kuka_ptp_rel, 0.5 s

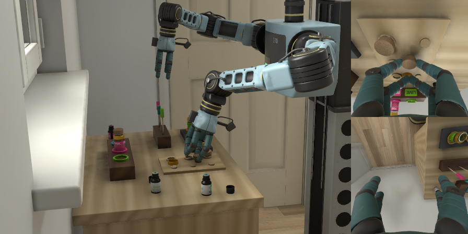R joints 99 58 -82 111 92 -98 -32, 468 -232 202, 17 -1 -99, 9 100 0, 112, tips 19 -66 131, 19 66 131, -19 66 131, -19 -66 131. L joints 94 68 -109 130 60 -68 -21, 443 231 36, 37 0 -93, 1 100 0, 22, tips 18 18 129, 19 -20 131, -19 -5 125, -19 5 125. Torso joints 624. Base. Camera 684 1572 522, -14 -95 -26, -99 15 -3

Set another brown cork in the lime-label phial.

L: PTP_REL {A1 1.94, A2 -0.15, A3 1.93, A4 1.02, A5 3.08, A6 -2.52, A7 -0.31}
L: GRIP(6.8)
L: SET_thumb({thumb_x 0.0, thumb_y -2.7, thumb_z -0.5})
L: SET_index({index_x 0.0, index_y 1.6, index_z -1.1})
L: SET_middle({middle_x 0.0, middle_y 2.5, middle_z -1.3})
L: SET_ring({ring_x 0.0, ring_y -2.5, ring_z -1.3})
